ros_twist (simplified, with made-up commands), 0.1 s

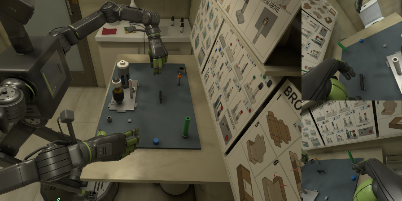R 402 -280 180, -1 82 -57, 100 1 -1, 96, tips 15 -12 123, 21 106 124, 4 106 125, -13 107 122, -28 104 102. L 516 121 161, -2 -1 -100, -34 94 -1, 45, tips 15 -17 124, 24 -77 125, 6 -77 125, -10 -40 66, -21 -39 59. Base. Camera 518 -675 674, -2 74 -67, 100 2 0

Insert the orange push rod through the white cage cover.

right_twist: {linear: {x: 0.000, y: 0.000, z: 0.000}, angular: {x: 0.00, y: 0.00, z: 0.00}}
right_gripper: {position: 0.096}
right_thumb: {thumb_x: 0.000, thumb_y: 0.000, thumb_z: 0.000}
right_index: {index_x: 0.000, index_y: 0.000, index_z: 0.000}
right_middle: {middle_x: 0.000, middle_y: 0.000, middle_z: 0.000}
right_ring: {ring_x: 0.000, ring_y: 0.000, ring_z: 0.000}
right_little: {little_x: 0.000, little_y: 0.000, little_z: 0.000}
left_twist: {linear: {x: 0.198, y: 0.111, z: -0.053}, angular: {x: 0.00, y: -0.03, z: 0.19}}
left_gripper: {position: 0.043}
left_thumb: {thumb_x: -0.010, thumb_y: 0.013, thumb_z: 0.004}
left_index: {index_x: 0.000, index_y: -0.029, index_z: -0.006}
left_middle: {middle_x: 0.000, middle_y: -0.025, middle_z: -0.005}
left_ring: {ring_x: 0.000, ring_y: 0.000, ring_z: 0.000}
left_little: {little_x: 0.000, little_y: 0.000, little_z: 0.000}
cmd_vel: {linear: {x: 0.000, y: 0.000}, angular: {z: 0.00}}
